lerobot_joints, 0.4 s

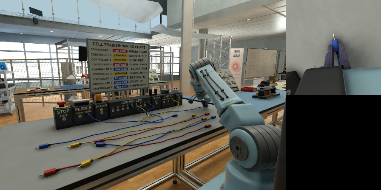R joints 24 54 -31 63 -12 59 38, 567 -488 24, -3 -45 -89, -99 10 -1, 13. Torso joints 457. Base. Camera -112 507 293, 81 -56 -17, -57 -82 -1
{"j1.pos": 24.1, "j2.pos": 54.4, "j3.pos": -30.7, "j4.pos": 62.7, "j5.pos": -12.0, "j6.pos": 59.4, "j7.pos": 38.3, "grip.pos": 18, "t1.pos": 456.6, "forward.pos": 0.0, "left.pos": 0.0, "turn_left.pos": 0.0}

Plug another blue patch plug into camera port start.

{"j1.pos": 25.3, "j2.pos": 46.8, "j3.pos": -24.3, "j4.pos": 68.4, "j5.pos": -12.4, "j6.pos": 53.5, "j7.pos": 24.7, "grip.pos": 0, "t1.pos": 456.6, "forward.pos": 0.0, "left.pos": 0.0, "turn_left.pos": 0.0}
